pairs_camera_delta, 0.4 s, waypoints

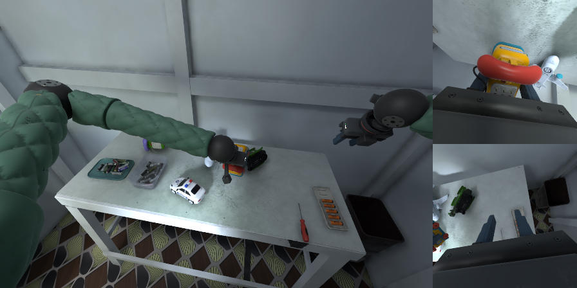R 437 -8 596, 8 35 93, 99 10 -12, 42. L 85 74 723, 34 28 90, -90 -17 40, 57. Base. Head 9 39. Camera 689, 0 -77 -64

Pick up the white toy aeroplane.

R: position x=+0 y=+0 z=+0 rotation rx=+0.1 ry=+0.1 rz=+0.0 | L: position x=+2 y=+84 z=+6 rotation rx=-29.0 ry=-18.9 rz=+5.2 grip=-10 | base forward=+0 left=+0 turn_left=+0.0
